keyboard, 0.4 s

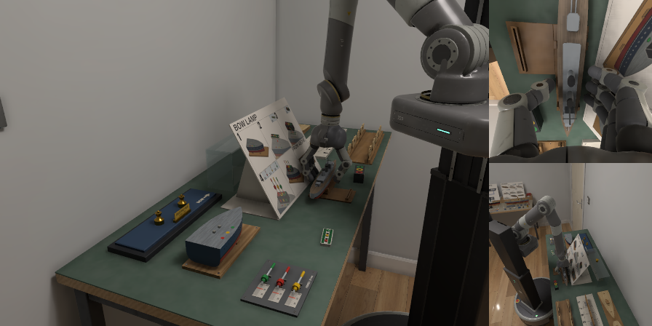R 258 490 1192, -4 100 2, -90 -4 43, 58, tips 0 -41 176, 30 40 179, 0 40 178, -30 39 178. Base. Camera 1334, -1 35 94, 100 2 0

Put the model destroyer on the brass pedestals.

> x17 thumb 0 6 0 index 0 -8 0 middle 0 -7 0 ring 0 -6 0
